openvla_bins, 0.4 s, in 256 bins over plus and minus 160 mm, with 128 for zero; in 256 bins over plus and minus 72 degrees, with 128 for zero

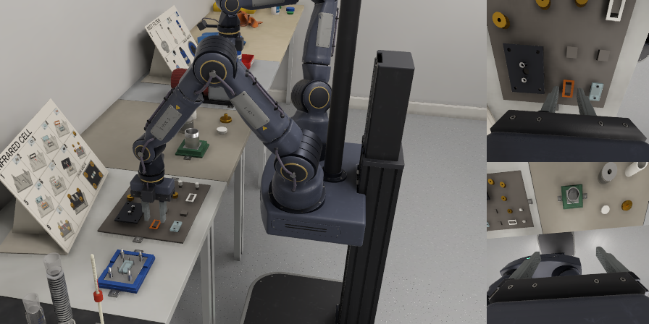R -46 -287 1682, -1 87 50, 20 -48 85, 110. L -247 153 1469, -2 87 50, 98 11 -16, 35. Base. Camera 900, 1 -87 -50

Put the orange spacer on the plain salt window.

128 128 128 128 128 128 255 128 137 133 128 129 128 82 128 128 128
